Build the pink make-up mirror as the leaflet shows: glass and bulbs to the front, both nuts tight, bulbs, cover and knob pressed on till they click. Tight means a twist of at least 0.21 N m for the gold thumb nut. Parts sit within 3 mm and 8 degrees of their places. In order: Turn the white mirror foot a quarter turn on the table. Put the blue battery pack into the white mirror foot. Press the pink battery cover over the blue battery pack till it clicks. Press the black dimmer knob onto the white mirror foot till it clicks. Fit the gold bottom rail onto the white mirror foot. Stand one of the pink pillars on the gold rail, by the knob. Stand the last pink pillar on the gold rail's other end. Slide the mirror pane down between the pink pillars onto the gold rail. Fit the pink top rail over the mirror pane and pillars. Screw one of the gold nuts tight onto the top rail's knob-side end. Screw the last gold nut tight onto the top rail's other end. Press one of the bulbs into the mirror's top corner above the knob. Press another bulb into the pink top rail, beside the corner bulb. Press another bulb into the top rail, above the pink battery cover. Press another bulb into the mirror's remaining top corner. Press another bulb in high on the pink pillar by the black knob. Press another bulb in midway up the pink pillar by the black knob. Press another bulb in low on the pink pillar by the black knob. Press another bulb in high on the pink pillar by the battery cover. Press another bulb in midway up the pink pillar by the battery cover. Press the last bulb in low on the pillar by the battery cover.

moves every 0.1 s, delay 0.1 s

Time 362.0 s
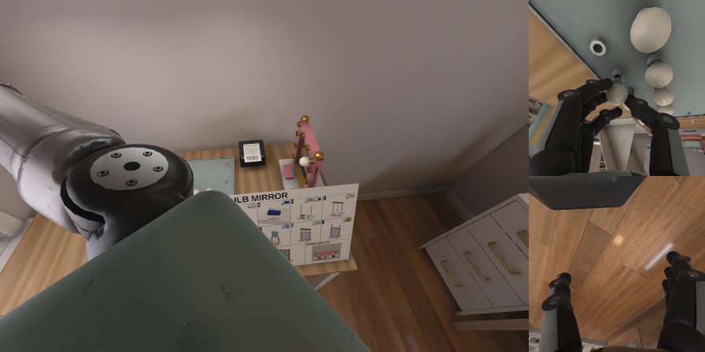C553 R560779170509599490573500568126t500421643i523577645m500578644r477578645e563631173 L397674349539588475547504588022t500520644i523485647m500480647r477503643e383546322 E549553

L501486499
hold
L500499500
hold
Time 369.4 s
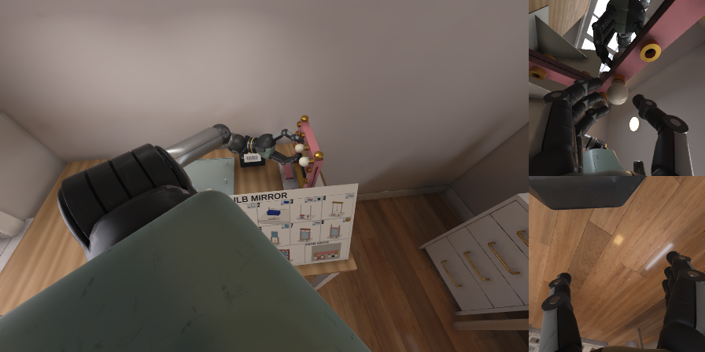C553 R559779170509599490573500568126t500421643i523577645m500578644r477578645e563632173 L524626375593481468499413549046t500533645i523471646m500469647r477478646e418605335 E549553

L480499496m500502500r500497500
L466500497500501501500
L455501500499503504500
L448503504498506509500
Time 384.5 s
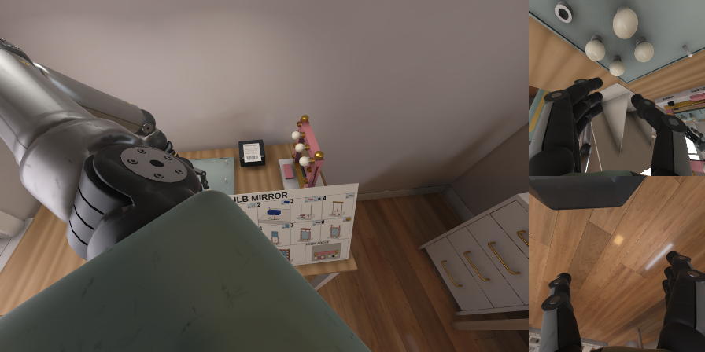C553 R560779171509599490573500568126t500421643i523577645m500578644r477578645e564631173 L432663353545584470560496580042t500531645i523471647m500471647r477471647e390536331 E549553

L488510494499491506500
L496503497
L500500499501499501500
L500499499
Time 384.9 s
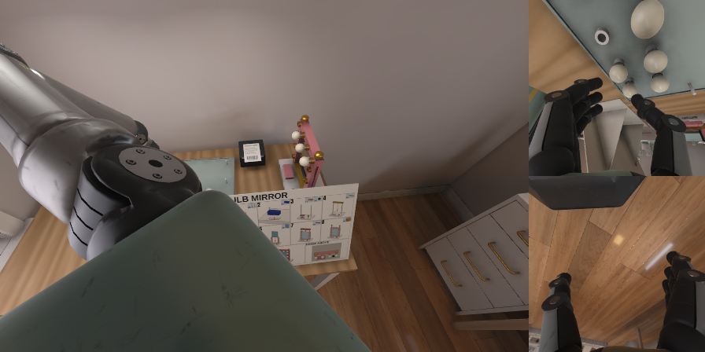C553 R560778170509599490573500568126t500421643i523577645m500578644r477578645e564631173 L425668351540588475547504588042t500531645i523471647m500471647r477471647e389537330 E549553

L500499499500500500500
L500506499
L501517500
L501523499
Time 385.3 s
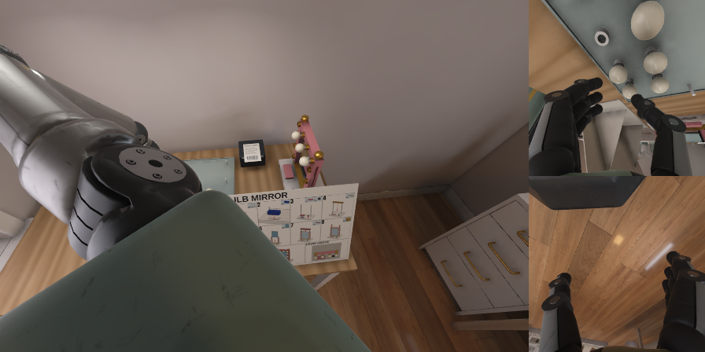C553 R560779171509599490573500568126t500421643i523577645m500578644r477578645e563631173 L425670351540588475546504589042t500531645i523471647m500471647r477471647e389538331 E549553

L500521500
L500514499
hold
L500500499
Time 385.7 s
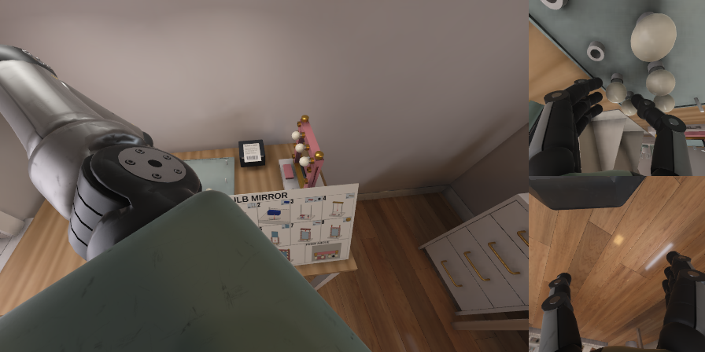C553 R560778170509599490573500568126t500421643i523577645m500578644r477578645e563631173 L425679351540588475546504588042t500531645i523471647m500471647r477471647e392543335 E549553

hold
Lt500499500m500501500r500501500
Lt500496500i500504500m500505500r500504500
Lt500494500i500505500m500506500r500505500
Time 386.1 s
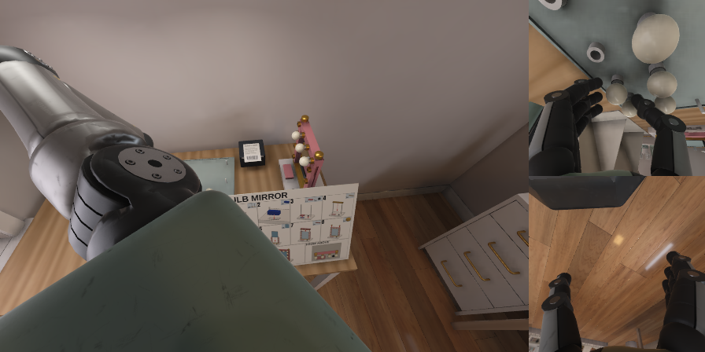C553 R560779170509599490573500568126t500421643i523577645m500578644r477578645e563631173 L425679351540588475546504589041t500530645i523471647m500471647r477472647e392544335 E549553

Li500505500m500506500r500505500
Lt500494500i500505500m500506500r500505500
Lt500494500i500505500m500506500r500505500
Lt500494500i500505500m500506500r500505500
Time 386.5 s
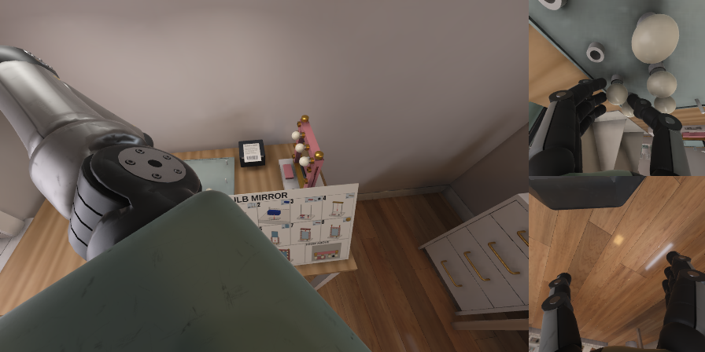C553 R560779170509599490573500568126t500421643i523577645m500578644r477578645e563631173 L425679351540588475546504589028t500524645i523477647m500478647r477478647e392544335 E549553

Lt500499500i500505500m500501500r500505500
Li500505500m500501499r500505500
Li500505500r500505500
Li500505500r500505500
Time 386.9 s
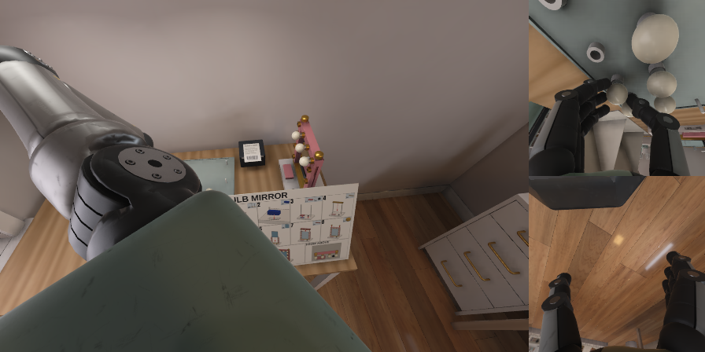C553 R560778170509599490573500568126t500421643i523577645m500578644r477578645e563631173 L425679351540588475546504589026t500523645i523483647m500479647r477484647e392543335 E549553

Li500501500r500505500
Lr500506500
Lr500506500
Lr500506500
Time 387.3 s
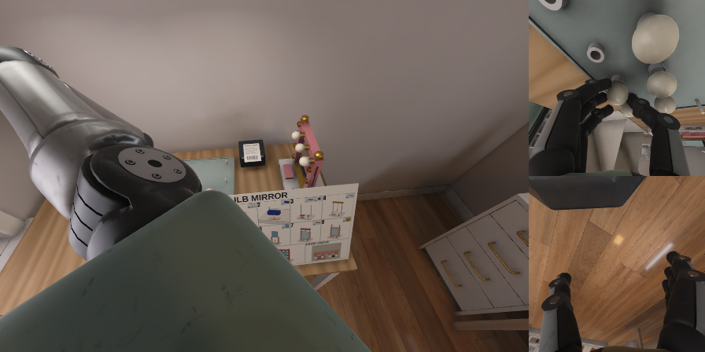C553 R560778170509599490573500568126t500421643i523577645m500578644r477578645e563631173 L425679351540588475546504589026t500523645i523484647m500479647r477490647e392543336 E549553

Lt500498499i500501499r500501499
Lt500491497i500505498m500505498r500502498
Lt500485494i500508497m500508497r500505497
Lt500482493i500510497m500510497r500507497
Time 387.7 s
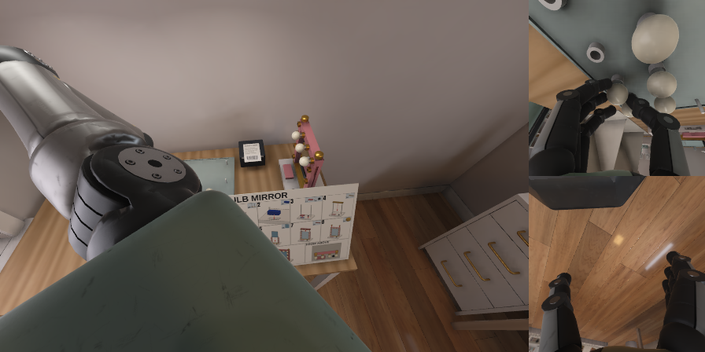C553 R560778170509599490573500568126t500421643i523577645m500578644r477578645e563631173 L425679351540588475546504589024t500521645i523485646m500479647r477494646e392544335 E549553

L500491499t500484494
L500480499m500511497e492489488
L500474498t500486495i500511496e490486484
L501474498m500512496
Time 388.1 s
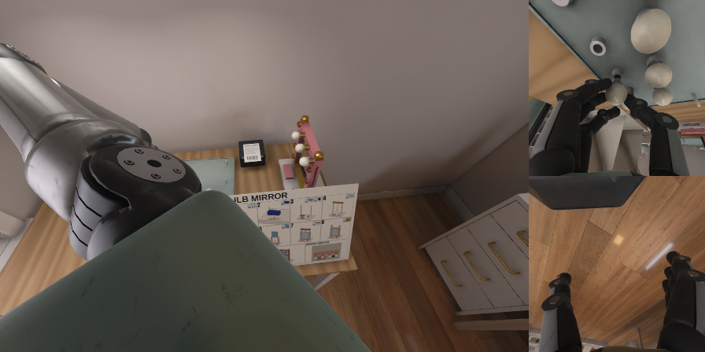C553 R560779170509599490573500568126t500421643i523577645m500578644r477578645e563631173 L425674351540588475546504589022t500519644i523484647m500479647r477500643e390541333 E549553

L500481499
hold
L500498499
hold
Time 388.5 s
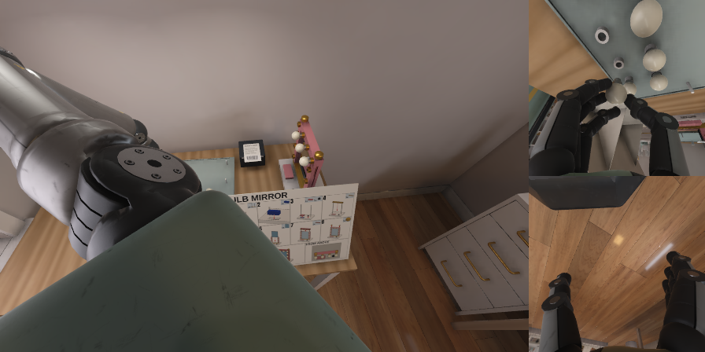C553 R559779171509599490573500568126t500421643i523577645m500578644r477578645e563631173 L425668351540588475546504589022t500519644i523484647m500479647r477500643e388537329 E549553

hold
L502495502502503497500
L504487506505507492500
L509478512510512486500
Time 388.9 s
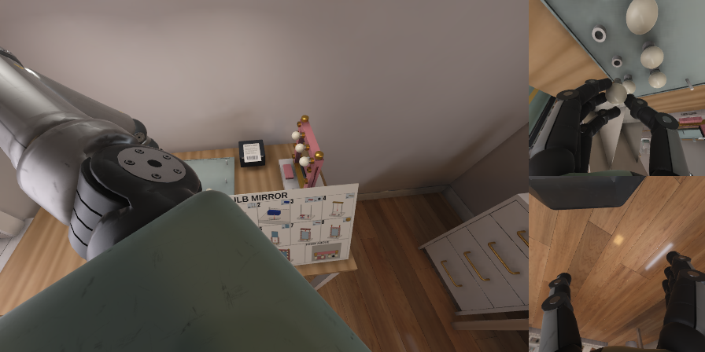C553 R560779170509599490573500568126t500421643i523577645m500578644r477578645e563631173 L426665352544587476551499586022t500519644i523484647m500479647r477500643e388536328 E549553

L515472518514517481500
L523469522518520478500
L530469525520520476500
L536471528522520476500e497510499
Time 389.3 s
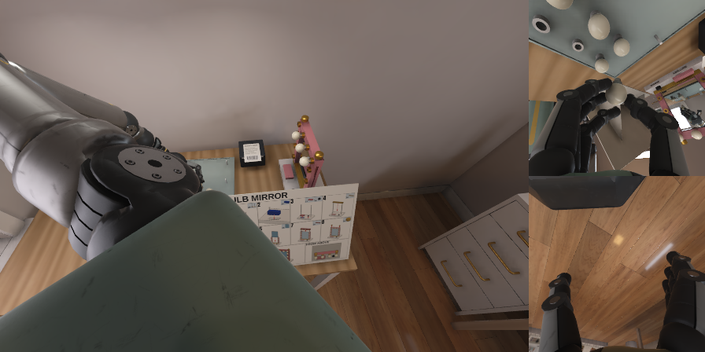C553 R560779171509599490573500568126t500421643i523577645m500578644r477578645e563631173 L434654361561576480565466568022t500519644i523484647m500479647r477500643e387533326 E549553

L542473529523519476500
L546476530523517478500
L550479530523516479500
L552481530523515481500i500512496m500511497
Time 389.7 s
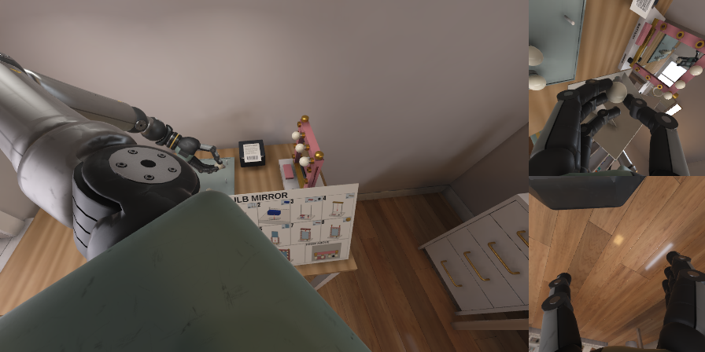C553 R560779170509599490573500568126t500421643i523577645m500578644r477578645e563631173 L454643374580557483559426531019t500518644i523485647m500480646r477500643e387539328 E549553

L553484530522513483500
L554485529521512484500
L554486529521511485500
L555486529521510486500
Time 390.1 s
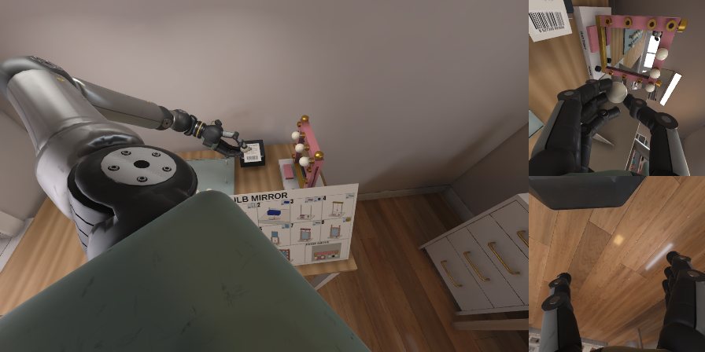C553 R560779170509599490573500568126t500421643i523577645m500578644r477578645e563631173 L477636387589540481540409494019t500518644i523485647m500481646r477500643e394548338 E549553

L556486529520510487500
L553486527519509489500
L549486525517508490500
L539488520514506492500e534514521
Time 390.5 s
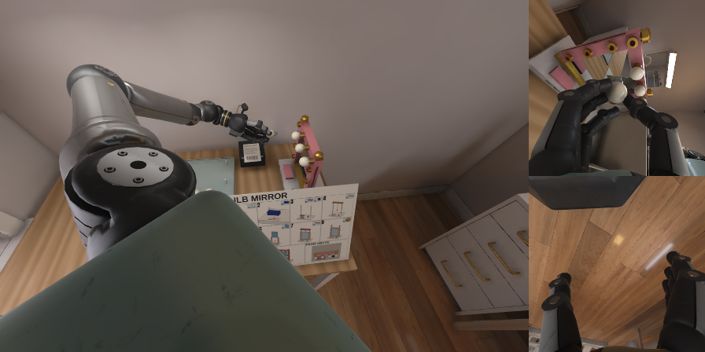C553 R559779170509599490573500568126t500421643i523577645m500578644r477578645e563631173 L501630399593529477519409462019t500518644i523485647m500481646r477500643e409558351 E549553

L527492513510504495500
L515493507506502498500
hold
hold
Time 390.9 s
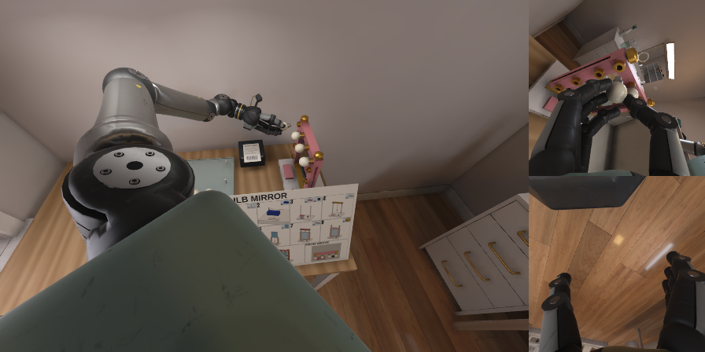C553 R559779170509599490573500568126t500421643i523577645m500578644r477578645e563631173 L511627405593526474511414450019t500518644i523485647m500481646r477500643e420562357 E549553

hold
L501499499
L509499500500502501500
L515499502500503502500
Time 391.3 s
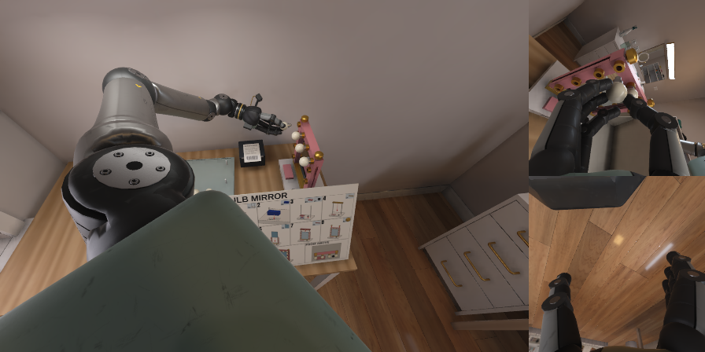C553 R559779170509599490573500568126t500421643i523577645m500578644r477578645e563632173 L512627405593526474511414450019t500518644i523485647m500481646r477500643e420562357 E549553

L515498501500502502500
L511498500
L506499499t500488496i500513495m500511496
L505499499
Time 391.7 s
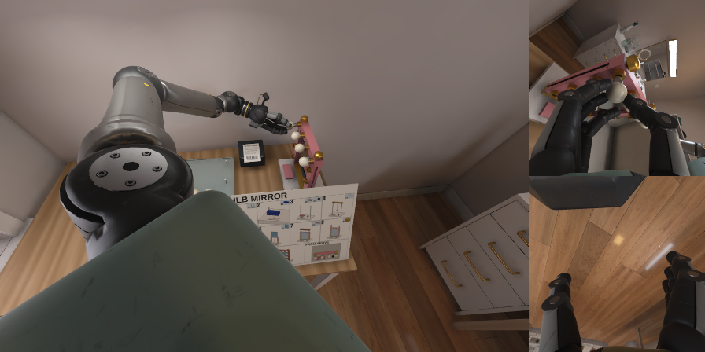C553 R559779170509599490573500568126t500421643i523577645m500578644r477578645e563631173 L517627405592528472511414450019t500518644i523485647m500481646r477500643e424562359 E549553

hold
hold
hold
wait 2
L500498498
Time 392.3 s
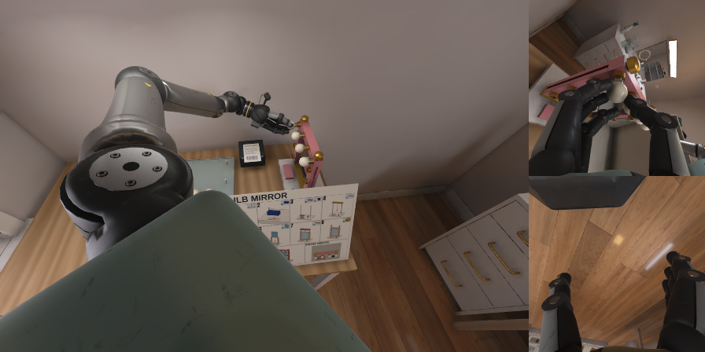C553 R559779170509599490573500568126t500421643i523577645m500578644r477578645e563631173 L519627406592528472511414450019t500518644i523486647m500481646r477500643e425562359 E549553

hold
L499498498
hold
hold
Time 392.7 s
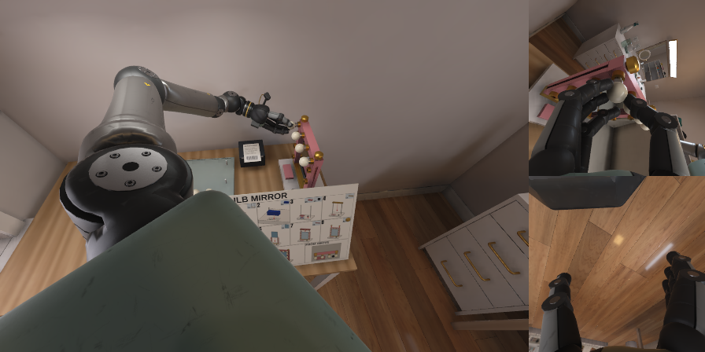C553 R559779170509599490573500568126t500421643i523577645m500578644r477578645e563631173 L518627405592528472511414450019t500518644i523486647m500481646r477500643e425562359 E549553

L501499498500501500500
hold
L503498499
L504498499
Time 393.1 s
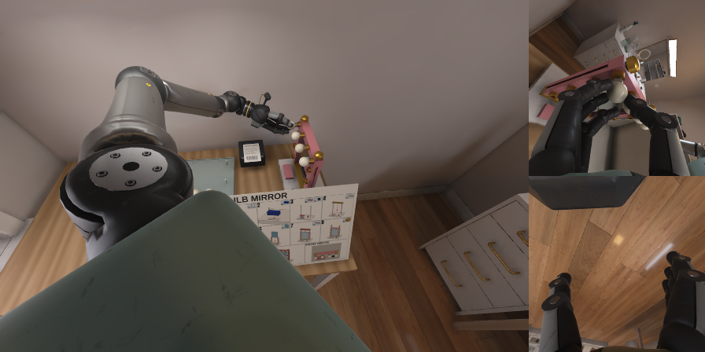C553 R559779170509599490573500568126t500421643i523577645m500578644r477578645e563631173 L519627405592528471511414450019t500518644i523486647m500481646r477500643e426562359 E549553

L505498499
L504499498
hold
hold
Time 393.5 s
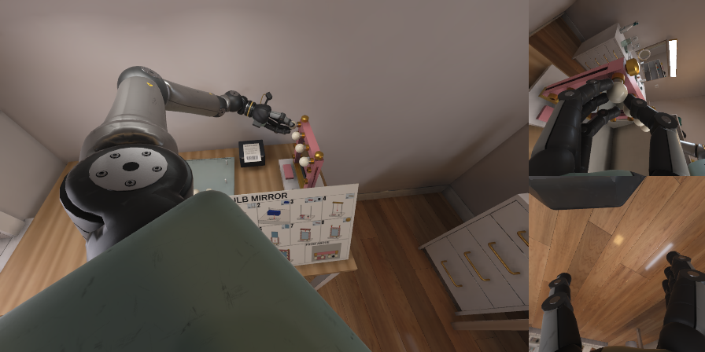C553 R559779170509599490573500568126t500421643i523577645m500578644r477578645e563631173 L520627406592528471511414450019t500518644i523486647m500481646r477500643e427563359 E549553

L500499497
L498499497
L498499497
hold
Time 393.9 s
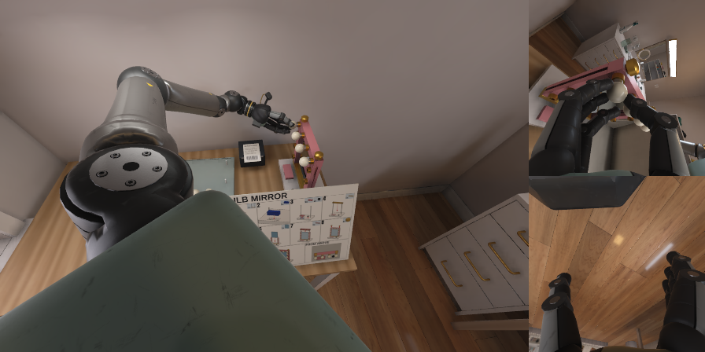C553 R559779170509599490573500568126t500421643i523577645m500578644r477578645e563631173 L520627406592528471511414450019t500518644i523486647m500481646r477500643e426563359 E549553

hold
Lt500494498i500506498m500505499
L500499498t500501500i500501500m500501500
Li500499500m500499500r500499500
hold
Lt500501499i500499499m500499499r500498500
Lt500501500
Lt500505500i500495500m500495500r500494501
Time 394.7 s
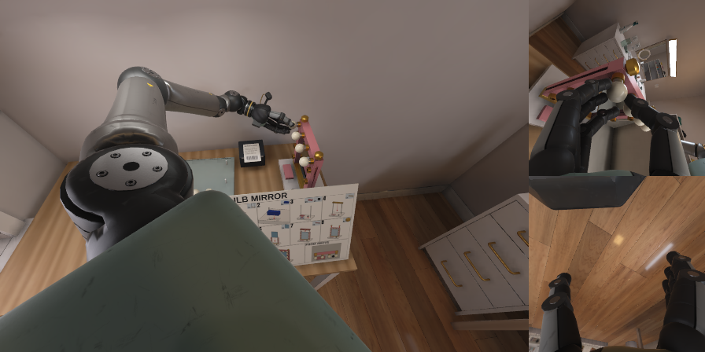C553 R559779170509599490573500568126t500421643i523577645m500578644r477578645e563631173 L520627406592528471511414450023t500520644i523483647m500479646r477499643e426563359 E549553

Lt500510501i500489500m500492501r500484503
Lt500512501i500485500m500489501r500480503
Lt500508500i500491500m500493500r500480502
Lt500503500i500497500r500486501
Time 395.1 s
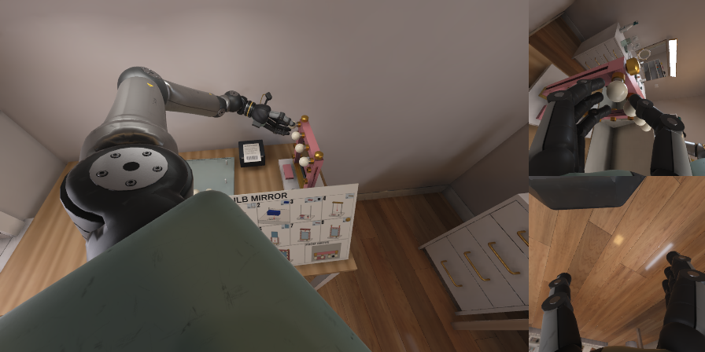C553 R559779170509599490573500568126t500421643i523577645m500578644r477578645e563631173 L520627406591528471511414450043t500530645i523470647m500470647r477480646e426563359 E549553

L499498498m500500499
L490498497m500502500
L478498496r500498500
L466500492497498501500
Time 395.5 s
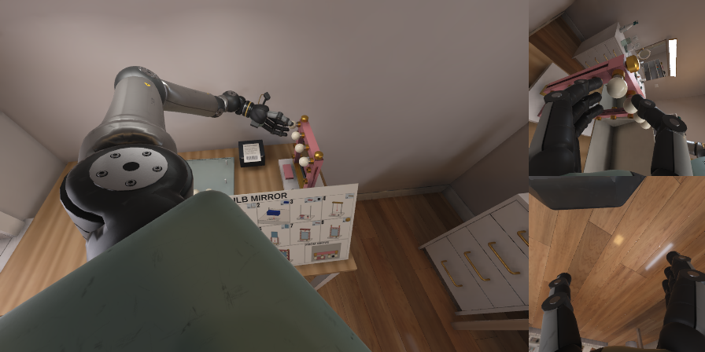C553 R559779170509599490573500568126t500421643i523577645m500578644r477578645e562631173 L517627405591528471511414450043t500531645i523471647m500470646r477472646e425562359 E549553

L458503486493496502500
L455509475485492506500
L454514467476488510500
L454516464473486514500
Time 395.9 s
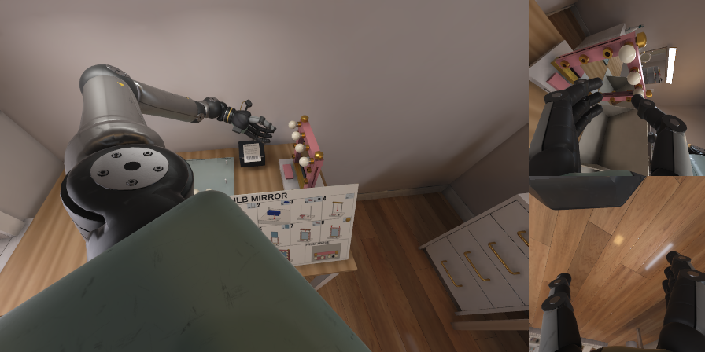C553 R559779170509599490573500568126t500421643i523577645m500578644r477578645e563631173 L499631398592530475521408467042t500531645i523471647m500471646r477471646e413559353 E549553

L453517464474486517500
L454515466477488518500
L453517468478488520500
L454518469479489523500
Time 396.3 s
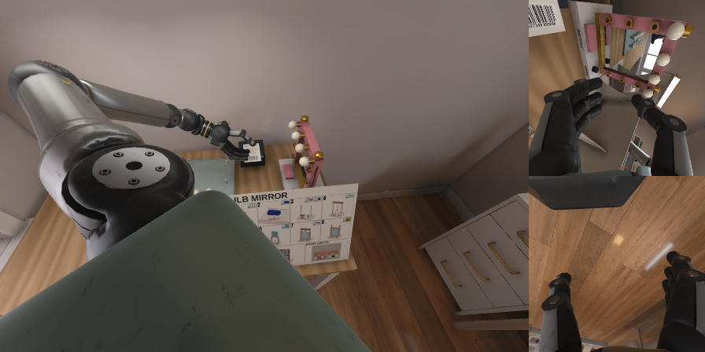C553 R560779170509599490573500568126t500421643i523577645m500578644r477578645e563632173 L478638384587545480548412508042t500531645i523471647m500471646r477471646e396551340 E549553

L454519469481490525500
L456521469482491526500e493485489
L459524468483492528500e497488495
L462528467484494530500e502491503
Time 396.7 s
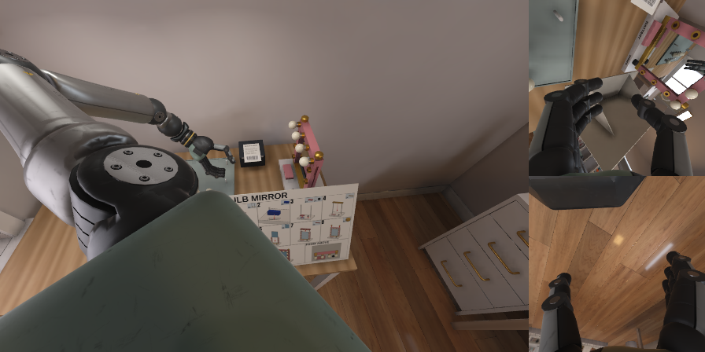C553 R560779170509599490573500568126t500421643i523577645m500578644r477578645e563632173 L457648371568569476572443539042t500531645i523471647m500471646r477471646e390543332 E549553

L466531467485495530500e509499511
L474532468487497527500
L480531471489498524500
L487526477492498519500
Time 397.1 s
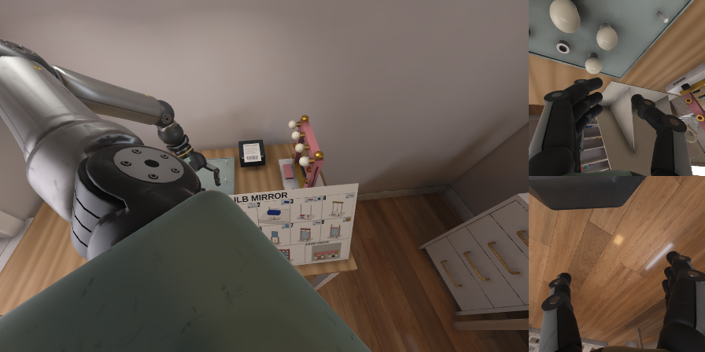C553 R559779170509599490573500568126t500421643i523577645m500578644r477578645e563631173 L442662357537586464584486552042t500531645i523471647m500471646r477471646e392541335 E549553

L492518484495499513500
L496509491497500507500
L499502496
hold
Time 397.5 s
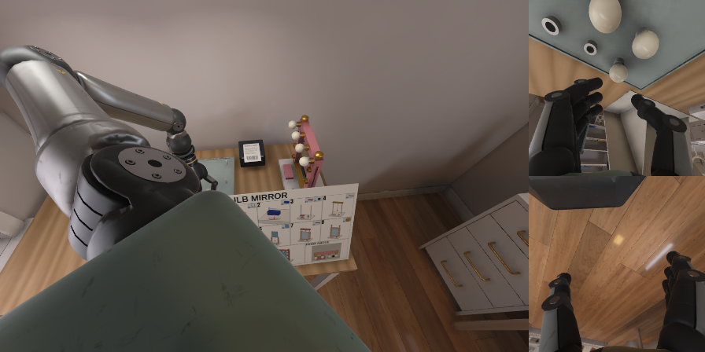C553 R560779170509599490573500568126t500421643i523577645m500578644r477578645e563631173 L439668351523588458584504553042t500531645i523471647m500471646r477471646e396545340 E549553

hold
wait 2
L501500499
hold
hold
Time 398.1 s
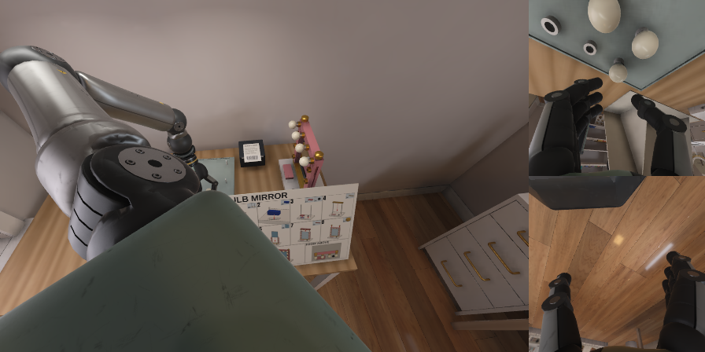C553 R559779170509599490573500568126t500421643i523577645m500578644r477578645e563631173 L439669351523588458585504553042t500531645i523471647m500471646r477471646e396545340 E549553

hold
L500510500
L500521500
L500524500
L499519499
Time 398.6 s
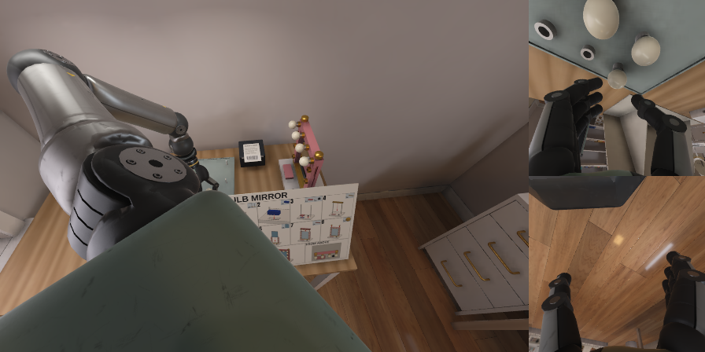C553 R560779171509599490573500568126t500421643i523577645m500578644r477578645e563631173 L439673352523588458585503553042t500531645i523471647m500471646r477471646e398548343 E549553

L500510499500500500500
hold
hold
hold
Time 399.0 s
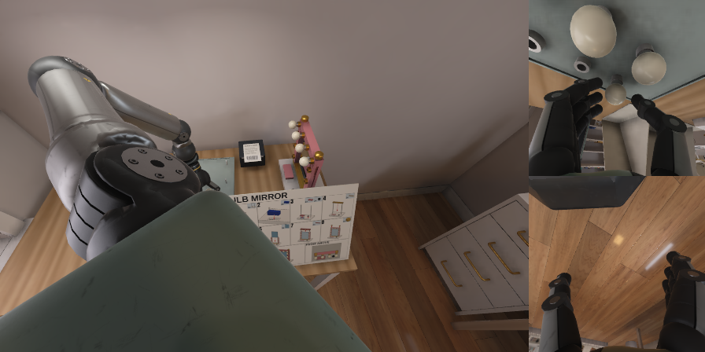C553 R560779170509599490573500568126t500421643i523577645m500578644r477578645e563631173 L439679351523588458585504553042t500531645i523471647m500471646r477471646e401551345 E549553

Lt500498500i500502500m500501500r500501500
Lt500495500i500505500m500505500r500505500
Lt500495500i500505500
Lt500495500i500505500m500505500r500505500
Lt500495500i500505500m500504500r500505500
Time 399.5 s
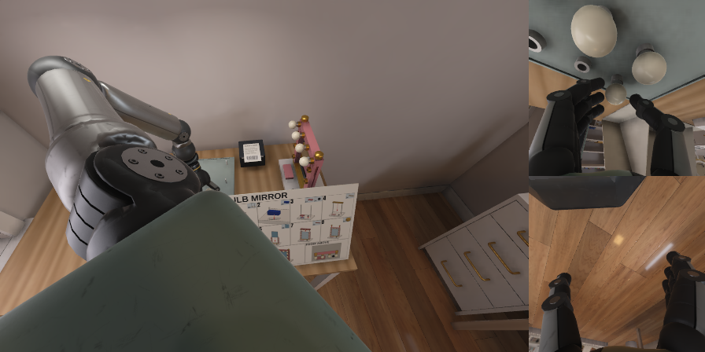C553 R559779170509599490573500568126t500421643i523577645m500578644r477578645e563631173 L439679352523588458585504553035t500528645i523475647m500474646r477475646e401551345 E549553

Lt500495500i500505500m500504500r500505500
Lt500495500i500505500m500504500r500505500
Lt500495500i500505500m500504500r500505500
Lt500498500i500505500m500499500r500505500
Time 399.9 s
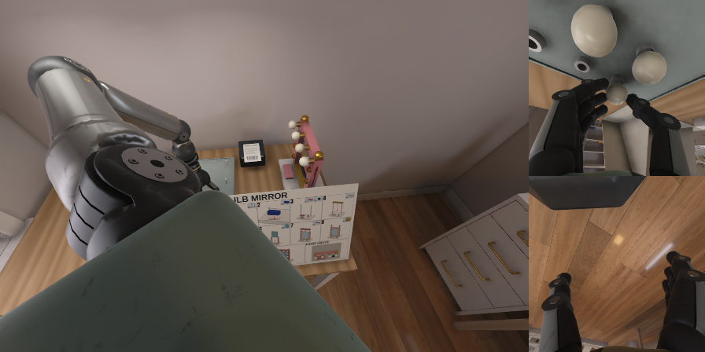C553 R559779170509599490573500568126t500421643i523577645m500578644r477578645e563631173 L439679352523588458585504553026t500522645i523480647m500478646r477480646e401551345 E549553

Lt500501500i500505500r500505500
Lt500501500i500501500r500505500
Lr500505500
Li500500499r500505500
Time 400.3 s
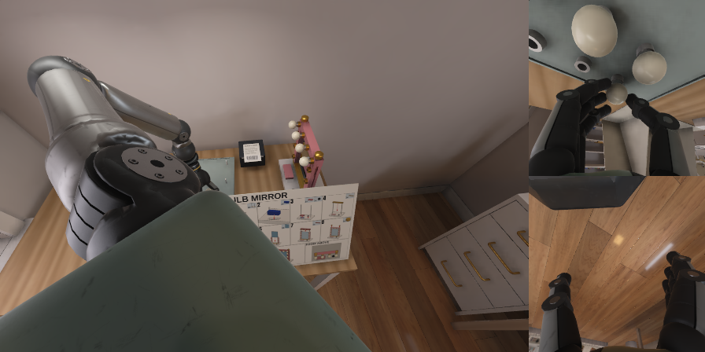C553 R560779170509599490573500568126t500421643i523577645m500578644r477578645e563631173 L439679352522588458585504553027t500522645i523483647m500478647r477486647e401551345 E549553

Lr500505500
Lr500505500
Lr500505500
Lt500496499i500502500m500502500r500501500
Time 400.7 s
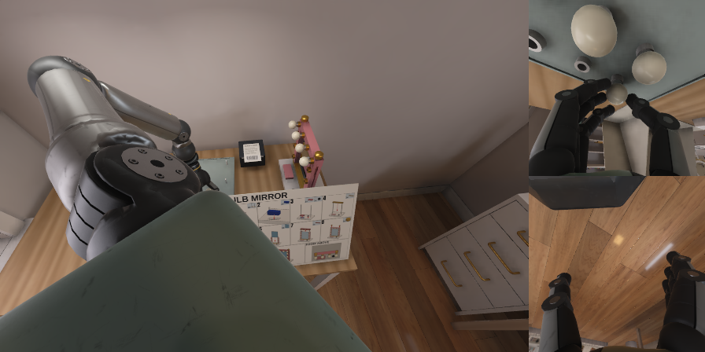C553 R559779170509599490573500568126t500421643i523577645m500578644r477578645e563631173 L439679352523588458585504553027t500522645i523483647m500478647r477492647e401551345 E549553

Lt500489497i500505499m500505499r500503498
Lt500483494i500508498m500508498r500505497
Lt500484493i500510496m500509497r500506496
L500497499t500485494i500512496m500511497r500505498
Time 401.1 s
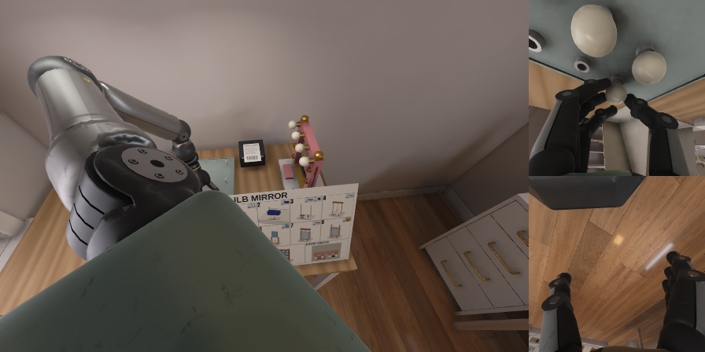C553 R559779170509599490573500568126t500421643i523577645m500578644r477578645e563631173 L439679352523588458585504553023t500519645i523483647m500478647r477496645e401551345 E549553

L500487499
L500477498
L499473498i500511496r500501500
L500477498
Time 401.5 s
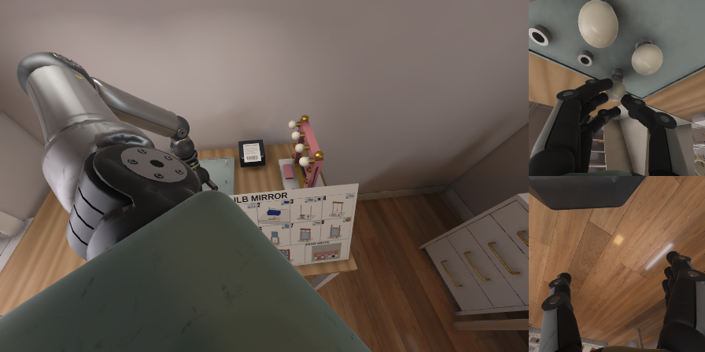C553 R560779170509599490573500568126t500421643i523577645m500578644r477578645e563631173 L439674351523588458585504553017t500515643i523485646m500480646r477501643e399548342 E549553

L500486499
hold
hold
L500499499
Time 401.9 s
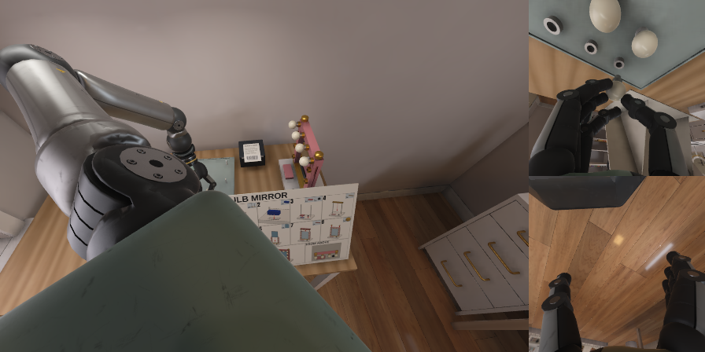C553 R559779170509599490573500568126t500421643i523577645m500578644r477578645e563631173 L439668352523588458585504553017t500515643i523485646m500480646r477501643e396545340 E549553

L500500499
L500506500497500500500
L500513501495500500500
L500515502496500500500
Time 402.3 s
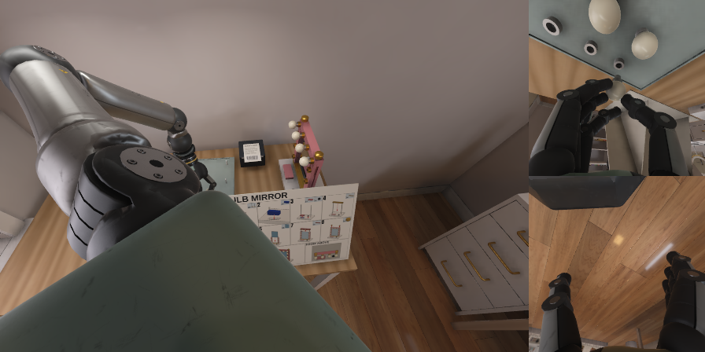C553 R560779171509599490573500568126t500421643i523577645m500578644r477578645e563631173 L439669352523587456585505553017t500515643i523485646m500480646r477501643e398546342 E549553

L500513501497500500500
L500509499
L500506498
L500505498
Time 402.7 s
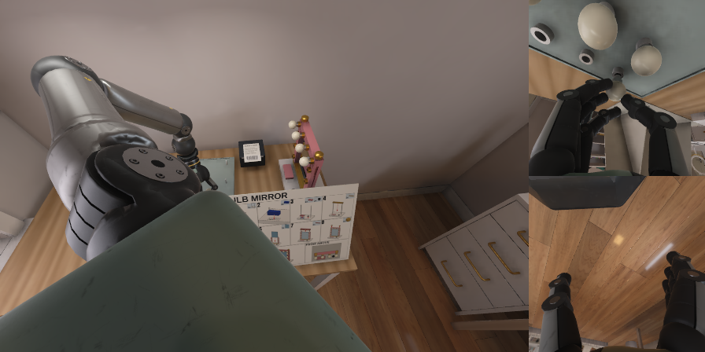C553 R559778170509599490573500568126t500421643i523577645m500578644r477578645e563631173 L439675352523585452585507553017t500515643i523485646m500480646r477501643e402551345 E549553

L500505499
hold
hold
L500499499t500489496i500512495m500510497r500501500
